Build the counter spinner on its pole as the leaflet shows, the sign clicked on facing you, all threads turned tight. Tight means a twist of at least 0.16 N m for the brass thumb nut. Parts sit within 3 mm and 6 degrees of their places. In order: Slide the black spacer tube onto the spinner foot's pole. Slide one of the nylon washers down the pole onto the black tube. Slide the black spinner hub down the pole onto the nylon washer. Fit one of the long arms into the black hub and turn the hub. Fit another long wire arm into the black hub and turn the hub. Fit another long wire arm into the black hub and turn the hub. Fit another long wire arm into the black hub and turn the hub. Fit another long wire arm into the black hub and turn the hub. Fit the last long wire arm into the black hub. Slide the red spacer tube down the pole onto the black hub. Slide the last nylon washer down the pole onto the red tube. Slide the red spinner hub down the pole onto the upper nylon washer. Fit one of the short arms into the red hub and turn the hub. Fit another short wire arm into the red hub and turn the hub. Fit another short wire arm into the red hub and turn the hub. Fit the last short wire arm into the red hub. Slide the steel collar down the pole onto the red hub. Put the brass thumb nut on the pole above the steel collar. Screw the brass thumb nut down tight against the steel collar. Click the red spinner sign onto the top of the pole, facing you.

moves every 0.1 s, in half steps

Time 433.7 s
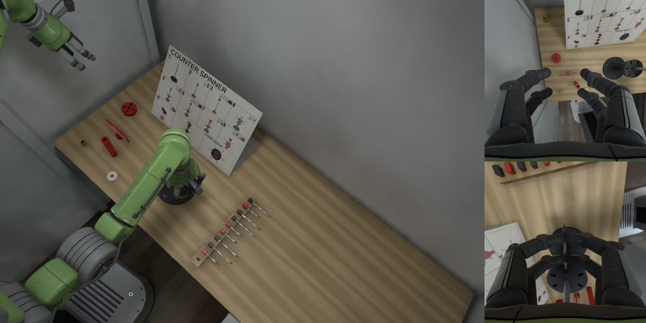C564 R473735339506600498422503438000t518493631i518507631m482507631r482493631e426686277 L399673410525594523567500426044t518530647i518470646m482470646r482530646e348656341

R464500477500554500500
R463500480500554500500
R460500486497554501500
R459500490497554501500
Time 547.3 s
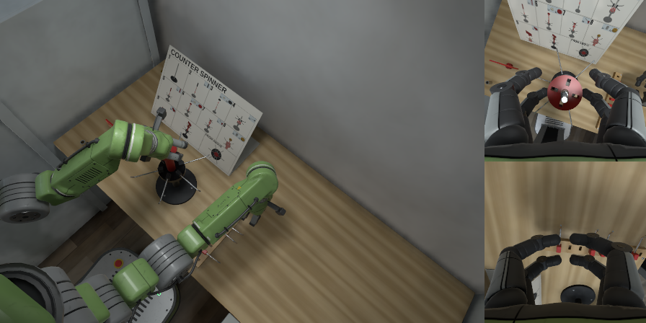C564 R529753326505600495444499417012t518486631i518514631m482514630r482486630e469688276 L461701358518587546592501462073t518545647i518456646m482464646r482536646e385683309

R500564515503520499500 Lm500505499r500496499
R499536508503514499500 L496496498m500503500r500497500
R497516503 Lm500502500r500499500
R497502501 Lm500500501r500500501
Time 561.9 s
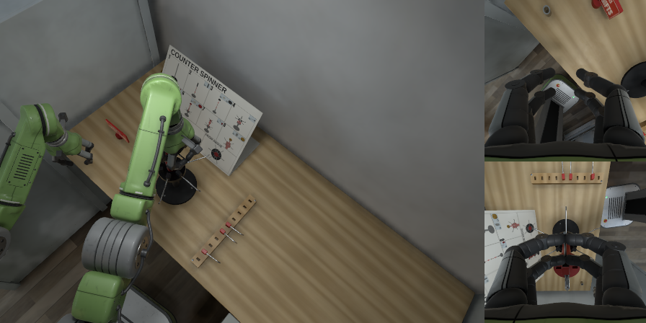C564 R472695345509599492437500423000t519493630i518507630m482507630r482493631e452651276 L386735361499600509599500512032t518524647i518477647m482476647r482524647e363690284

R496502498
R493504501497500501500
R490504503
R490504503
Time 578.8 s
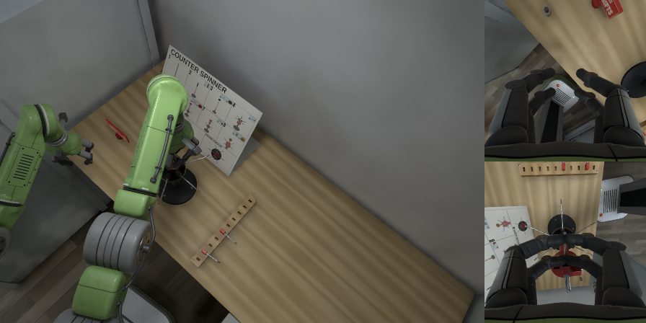C564 R470699347501599490434493425000t518493630i518507630m482507630r482493630e453649278 L386735361499600509599500512032t518524647i518477647m482476647r482524647e363690284

R500508496
R499510493499506502500
R496510490500516500500
R489506485500534500500
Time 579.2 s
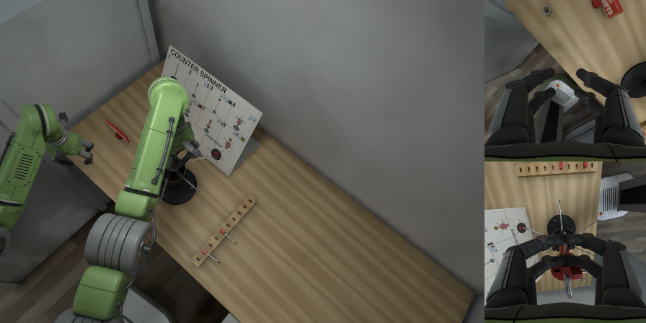C564 R469701346501599490430493429000t518493630i518507630m482507630r482493630e453651277 L386735361499600509599500512032t518524647i518477647m482476647r482524647e363690284

R482502482502548501500
R480500481500554500500t501507496i500487490m500487491r500512492
R477500482500556500500t501508495i500485489m500485490r500514491
R476500486500558500500t500509495i500484488m500484489r500515490
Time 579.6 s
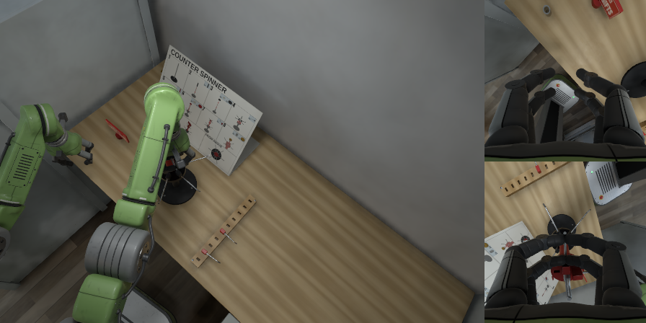C564 R466701343497600491411493455000t518493630i518507630m482507630r482493630e452656274 L386735361499600509599500512032t518524647i518477647m482476647r482524647e363690284

R474500489499558502500
R473500491497556501500
R473500493497556501500m500484488
R473500498500556500500
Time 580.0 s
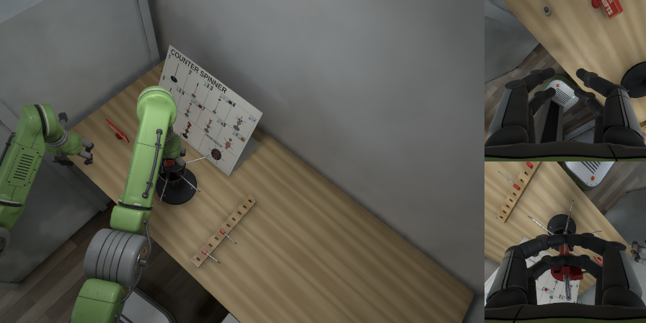C564 R460701342494600493400493496000t518493630i518507630m482507630r482493630e450660273 L386735361499600509599500512032t518524647i518477647m482476647r482524647e363690284

R474500500500558500500
R473500502499556502500
R474500507499556502500
R477500508500556500500
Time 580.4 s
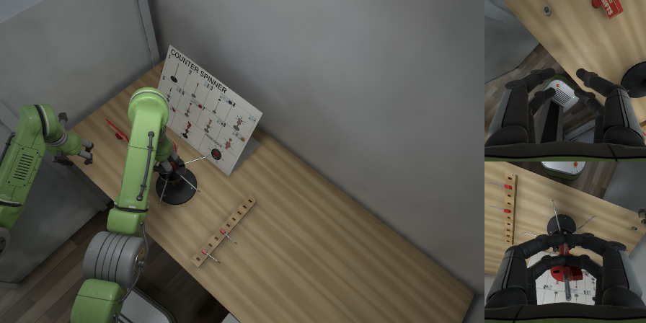C564 R454702343491599496409493542000t518493630i518507630m482507630r482493630e448664273 L386735361499600509599500512032t518524647i518477647m482476647r482524647e363690284

R478500511500554500500
R484500508500542500500
R490500504500528500500
hold
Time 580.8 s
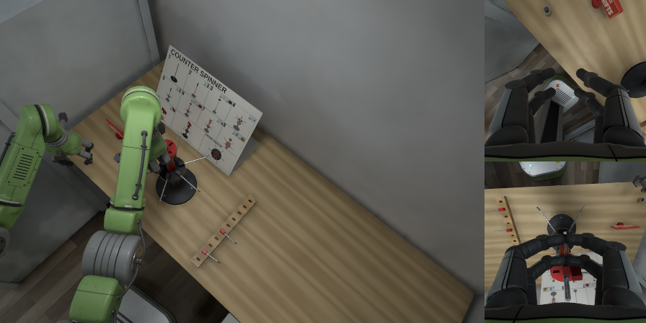C564 R450702345491600499427494568000t518493630i518507630m482507630r482493630e447666274 L385735361499600509599500512032t518524647i518477647m482476647r482524647e363690284

R502498496499496502500
R505498493499490502500
R505500493502490501500
Rt500505497i500488491m500488492r500510494
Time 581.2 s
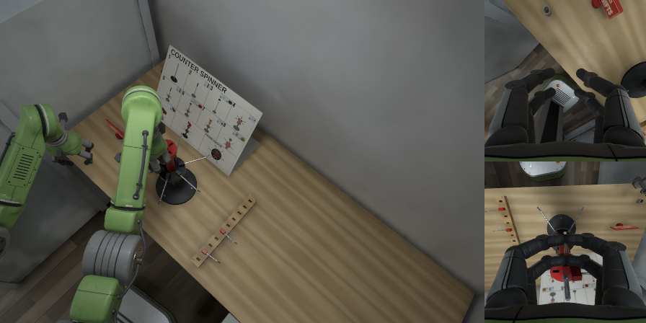C564 R450702345490599499425493566000t518493630i518507630m482507630r482493630e447666274 L386735361499600509599500512032t518524647i518477647m482476647r482524647e363690284

R502498494500498500500t500506497i500487490r500511494
Rt500507496i500486489m500486491r500512493
Rt500505497i500488491m500489493r500510495
R502496496t500504498i500491494m500491495r500507496 L501494498
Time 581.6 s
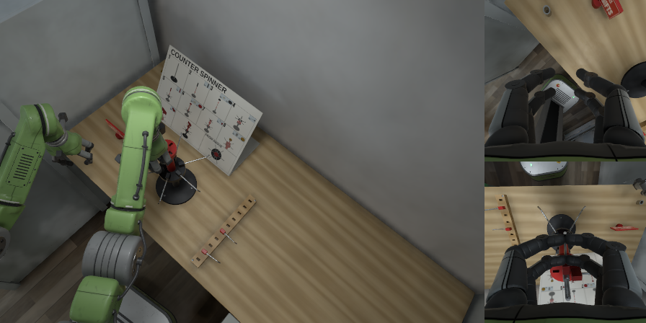C564 R450701345490600499424493565000t518493630i518507630m482507630r482493630e447666273 L385735361499600509599500512032t518524647i518477647m482476647r482524647e363690284

Rt500501499i500497498m500497498r500503499
R500498496500502500500t500499500i500501500m500501500r500499500
hold
R500498496500500500500t500498500i500503500m500502500r500498500e500488500
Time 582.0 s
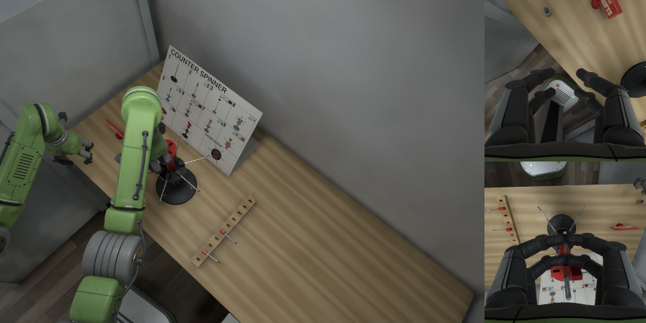C564 R450701345490600499425493565000t518492630i518508630m482508630r482493630e447666273 L386734361499600509599500512032t518524647i518477647m482476647r482524647e363690284

R502494496500498500500t500497500i500503500m500503500r500497500
R502488496t500495500i500505500m500505500r500494500
R503478497m500505500
R504470495t500497501i500503501e504468500
